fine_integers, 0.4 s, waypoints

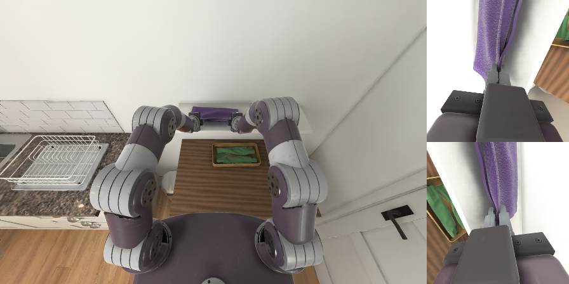R 654 -106 399, 78 11 -61, 61 1 79, 11. L 657 81 397, 77 -14 -62, -62 1 -78, 7. Base. Head 0 52. Camera 19 0 1016, 61 0 -79, 0 -100 0
65428,-10565,39897,16461,17613,9255,1123,65702,8117,39739,-16506,17878,-9472,653,0,0,0,9,9085

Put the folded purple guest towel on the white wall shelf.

65228,-10565,39497,16423,17562,9280,796,64702,8116,39339,-16482,17855,-9463,434,15,33,1,15,9082
